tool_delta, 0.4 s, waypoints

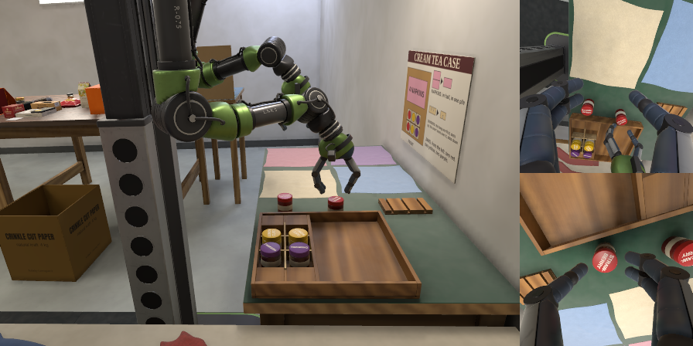R 187 394 902, 0 100 0, -97 0 25, 50, tips 0 -34 145, 12 33 147, -12 33 147. L 105 265 1123, 0 100 0, 100 0 3, 61, tips 0 40 145, 12 -39 146, -12 -39 146. Base. Camera 487, -2 35 93, 100 5 0

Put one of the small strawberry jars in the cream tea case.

R492495542500499498501t500500500i500499500m500499500 L500500500500500500501t500500500i500500500m500500500 B500500500
